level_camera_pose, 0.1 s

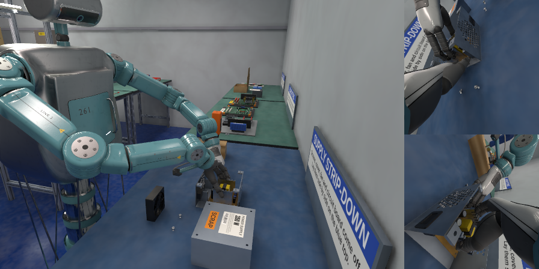R 81 451 732, 48 87 -13, 25 1 97, 71, tips 16 4 124, 22 89 125, 5 90 125. L 73 506 885, 14 98 12, -34 -7 94, 29, tips 55 -104 74, 27 -142 97, 5 -154 101. Base. Camera 500, 1 33 94, 100 -2 0
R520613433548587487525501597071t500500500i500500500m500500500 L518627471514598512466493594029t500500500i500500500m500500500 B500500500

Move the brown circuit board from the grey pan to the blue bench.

R521609433549586487525500597056t504557484i499460492m500479496 L517631473510597522467482593015i501507508m502514513
